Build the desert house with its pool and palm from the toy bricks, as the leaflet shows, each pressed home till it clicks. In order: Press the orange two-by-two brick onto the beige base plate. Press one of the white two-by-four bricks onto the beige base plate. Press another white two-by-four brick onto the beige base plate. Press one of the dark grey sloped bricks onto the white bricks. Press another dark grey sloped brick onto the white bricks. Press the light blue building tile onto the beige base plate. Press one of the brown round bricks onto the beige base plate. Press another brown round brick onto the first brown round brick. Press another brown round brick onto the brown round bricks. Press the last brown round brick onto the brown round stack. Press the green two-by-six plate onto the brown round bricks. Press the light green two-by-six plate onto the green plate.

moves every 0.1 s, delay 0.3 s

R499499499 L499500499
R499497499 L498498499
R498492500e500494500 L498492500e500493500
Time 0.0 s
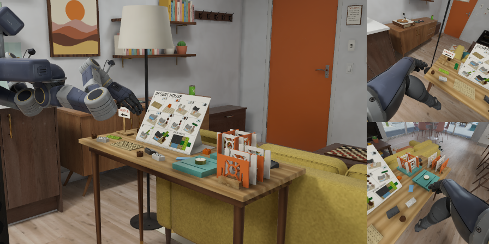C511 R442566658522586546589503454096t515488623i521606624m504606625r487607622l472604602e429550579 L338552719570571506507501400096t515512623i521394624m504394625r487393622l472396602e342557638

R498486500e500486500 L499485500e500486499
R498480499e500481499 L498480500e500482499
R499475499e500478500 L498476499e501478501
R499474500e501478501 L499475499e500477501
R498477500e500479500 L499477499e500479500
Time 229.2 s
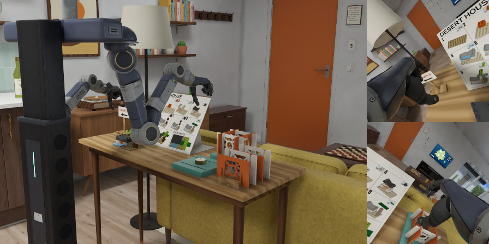C511 R524559688532590531565456562070t514504624i524590625m506589625r490541566l478539559e463585614 L411577760523590538453544423049t515497624i514409625m506456574r490460566l479461559e356587666

done
